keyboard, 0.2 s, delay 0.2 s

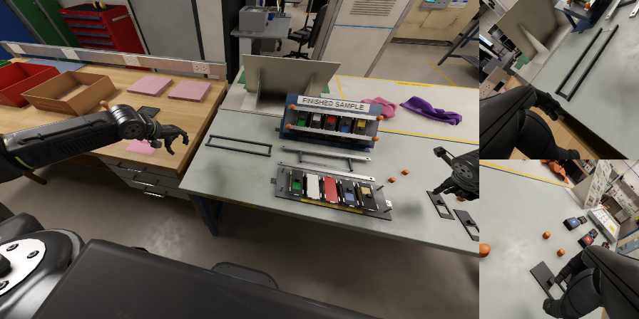R 657 478 239, -1 100 0, 100 1 5, 14, tips 13 21 104, 13 58 105, 6 36 62, -8 34 56, -18 33 50. L -226 445 407, 0 100 0, -55 0 -84, 50, tips 12 -8 104, 20 -70 105, 6 -71 106, -8 -34 55, -18 -33 50. Base. Camera 1426, 0 79 62, 100 0 0

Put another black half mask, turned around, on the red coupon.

R> d4 f3 e1
